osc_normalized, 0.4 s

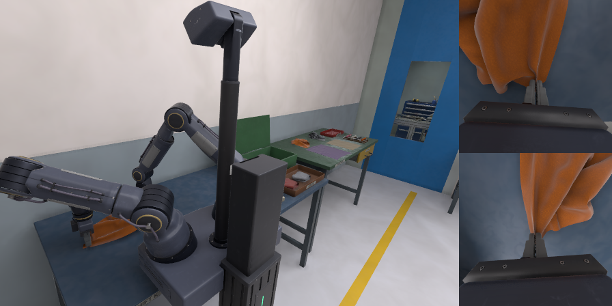R 398 70 854, 0 0 -100, 100 -9 0, 2. L 441 303 815, 0 0 -100, -99 16 0, 2. Base. Camera -515 498 1523, 65 -68 -33, -71 -70 6

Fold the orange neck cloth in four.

[0.055, -0.017, 0.187, -0.002, 0.003, 0.025, 1.00, 0.014, -0.011, 0.312, 0.000, -0.001, 0.037, 1.00, 0.000, 0.000, 0.000]
